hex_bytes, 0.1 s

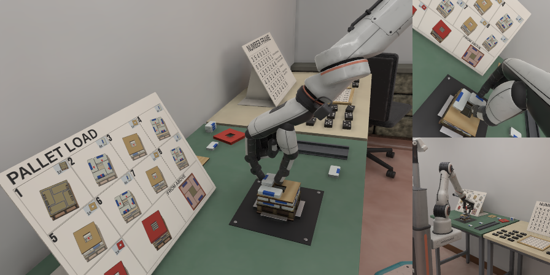R 116 404 632, 0 100 -1, -90 0 44, 9, tips 21 45 176, 22 88 178, 10 64 89, -14 60 80, -31 60 72. Base. Camera 483, -4 42 91, 100 9 0

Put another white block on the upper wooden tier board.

800800800800800800FFF7FA7C780D7F983480D800800800800800800800800800800800800
